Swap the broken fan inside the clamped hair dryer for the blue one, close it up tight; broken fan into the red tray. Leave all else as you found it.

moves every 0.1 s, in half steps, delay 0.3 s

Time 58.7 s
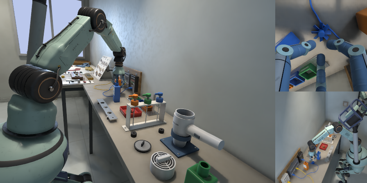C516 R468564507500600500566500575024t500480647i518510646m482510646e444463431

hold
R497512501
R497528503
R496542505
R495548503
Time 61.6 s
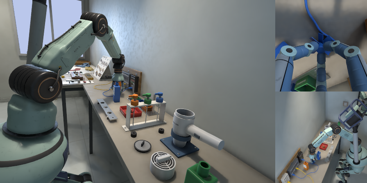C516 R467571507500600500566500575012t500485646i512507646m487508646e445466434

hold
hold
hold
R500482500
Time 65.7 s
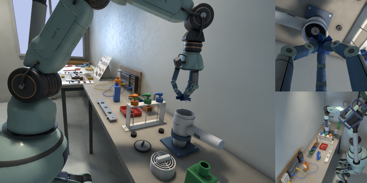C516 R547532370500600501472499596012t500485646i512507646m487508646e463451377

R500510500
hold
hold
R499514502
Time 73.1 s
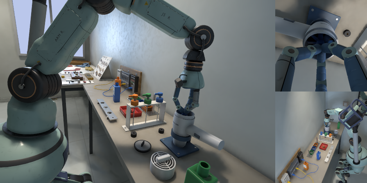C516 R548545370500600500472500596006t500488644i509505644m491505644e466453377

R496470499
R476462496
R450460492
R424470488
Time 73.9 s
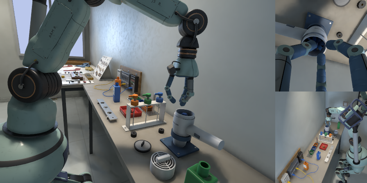C516 R536535368501600500472500596022t500481647i517509646m484510647e450444378

R434570489499476502500
R464590495499474502500
R488594498500476500500
R498582499500482500500
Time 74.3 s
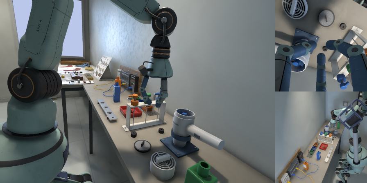C516 R513543364500600500458500591022t500481647i517509646m484510647e437439379

R500564500500488500500
R499544502500494500500
R500528500
R500514500
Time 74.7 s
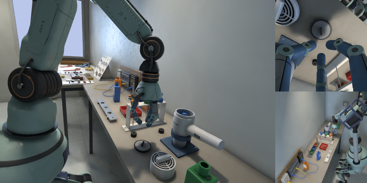C516 R511559364500600500447500585022t500481647i517509646m484510647e446442378

hold
hold
hold
R501512503
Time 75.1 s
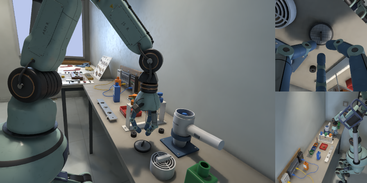C516 R511565364500600500445500584022t500481647i517509646m484510647e448443378

R501524504500498500500
R503536505
R503542505500498500500
R503538503
R501530503
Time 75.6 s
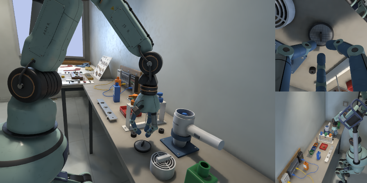C516 R512568365500600500445500583022t500481647i517509646m484510647e452444378

R500522500
R500516500
hold
hold
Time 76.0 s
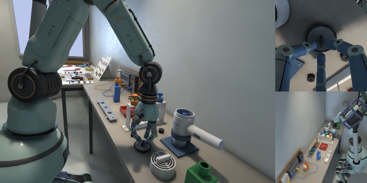C516 R512576366500600500444500583022t500481647i517509646m484510647e457447377

R500500500t500505500i496498500m505497500
hold
Rt500505500m505497500
Rt500505500i496498500m505497499
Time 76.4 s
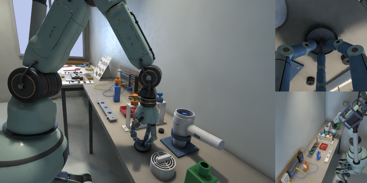C516 R512577366500600500444500583022t500481647i517509646m484510647e457447377

Rt500505500i496498500m505497499
Rt500505500i496498500m505497500
Rt500505500i496498500
Rt500501500i500499500m504497500
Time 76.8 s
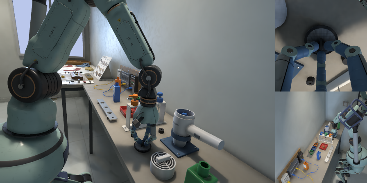C516 R512577366500600500444500583009t500488647i512507646m490506647e457447377

Rt500502498i497498498m503498498
Rt500506496i492495495m508495495
Rt500511494i486492492m512493492
Rt500508496i490495494m508495494
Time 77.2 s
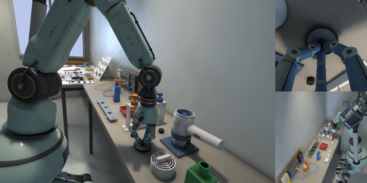C516 R512577366500600500444500583004t500491647i511506647m493504647e457447377

Ri491495495
R500492500m507496495
R500482500
R500470500
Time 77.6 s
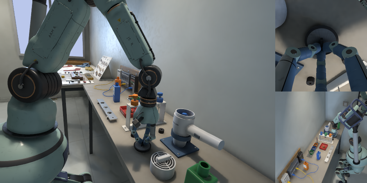C516 R512577366500600500444500583001t500492646i509506646m494503646e457447377

R500464500
R498464499
R500470500
R500482500
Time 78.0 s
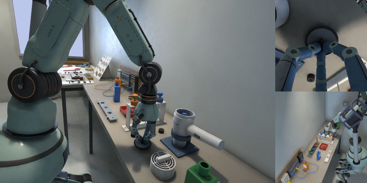C516 R512572366500600500444500583001t500492646i509506646m494503646e453445378

hold
hold
Ri492494495
R500498500
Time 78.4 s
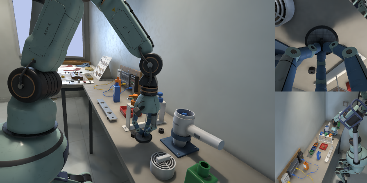C516 R512567366500600500444500583001t500492646i509506646m494503646e450444378

R500484500
R500468500
R500446500
R500426500i491493494m508496495
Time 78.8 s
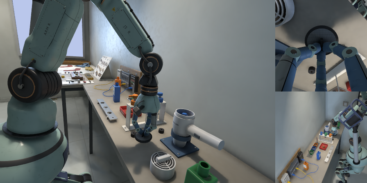C516 R512566366500600500444500583001t500492646i509505646m494503646e449443378

R500410500t500508496
R502402501i490492494m509495495
R516404503t500509495i489492493m510495494
R536414505t500510495i488491492m511494493
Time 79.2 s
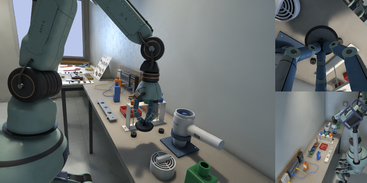C516 R512548366500600500444500583001t500492646i509505646m494503645e440440379

R564440510
R586464513
R598486515
R600498515
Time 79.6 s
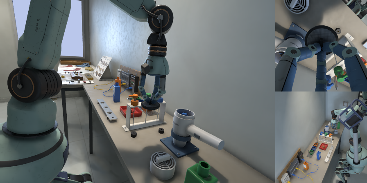C516 R520532367500600500444500583000t500492646i509505646m495503645e439439379

R590504514
R577508514
R556512509
R536514505
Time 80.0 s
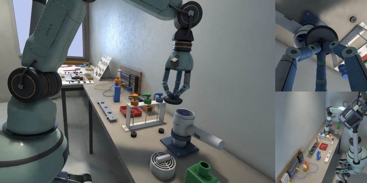C516 R541531370499600500444500583000t500492646i509505646m495503645e456447378

R518516502
R506516502
R502508501
hold
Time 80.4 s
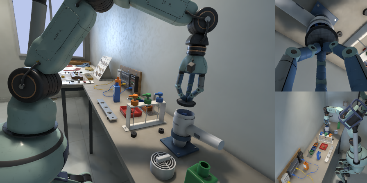C516 R550534371500600500444500583000t500492646i509505646m495503645e465452377

R500500500
hold
R500502500
R498508499505500497500
R498516499513500494500
R499518497515498492500
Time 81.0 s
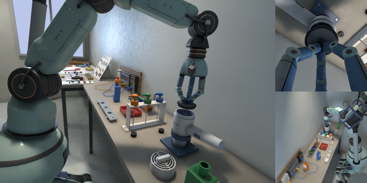C516 R550535371500600500444500583000t500492646i509505646m495503645e465452377

R499518497514498494500
R500516500508500496500
R501512498
R499508497
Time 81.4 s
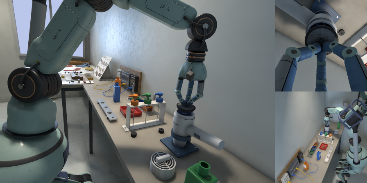C516 R550539372505599510443494582000t500492646i509505646m495503645e464451376

R497504495
R497502495
R499502496497500501500
R500504500492500504500
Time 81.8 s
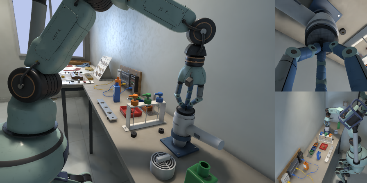C516 R549541371505599511443494582000t500492646i509505646m495503645e464451376

R501506503487500506500
R503508505487500506500t501510495m510494494
R503508505488500505500
R503506503
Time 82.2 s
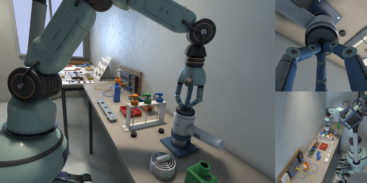C516 R549541371503600507443496582000t500492646i509505646m495503645e465452376

R501504503497500501500
hold
hold
Rt501508496i490493494m507496496
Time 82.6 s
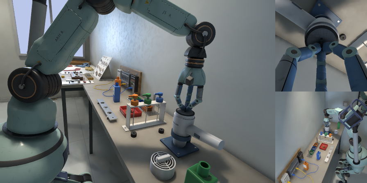C516 R550543371501600500444500583000t500492646i509505646m495503646e466453377

Rt500503499i497497498m503499499
Rt500499500i501500500m499500500
Rt500497500i503502500m497501500
Rt500495500i504502500m496502500
Rt500489500i509505500m489506500
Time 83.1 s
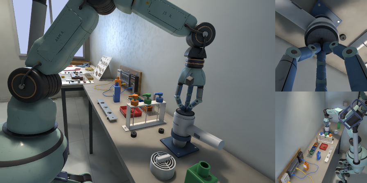C516 R550543371500600500444500583002t500491647i510506646m494504646e466453377

Ri507504500
Ri503502500
hold
hold
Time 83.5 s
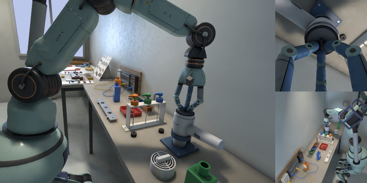C516 R550543371500600500444500583020t500482646i517510646m486508646e466453377

hold
R500494500
R500486500
R500478500
R498472499t500494500i506503500m494503500
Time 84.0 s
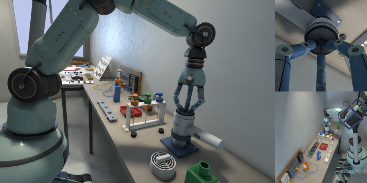C516 R550542371500600500444500583024t500480647i517510646m483510646e466453377

R491472489t500482500i516509500m484509500
R481478475t500471500i526515500m475515500
R469484459t500472500i526515501m475515501
R461492445i518510500m483510500
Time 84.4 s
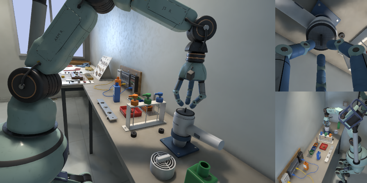C516 R549537370500600500444500583036t500473647i522513646m477513646e464451377

R458496442
R458500442
R456500442
R456502442499502502500
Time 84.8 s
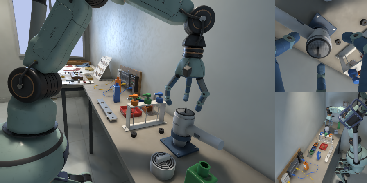C516 R540535358501600500444500583092t500446647i547527647m453527647e458447375

R458508442
R461518445499502502500
R467536454498504499500
R474552464498504499500
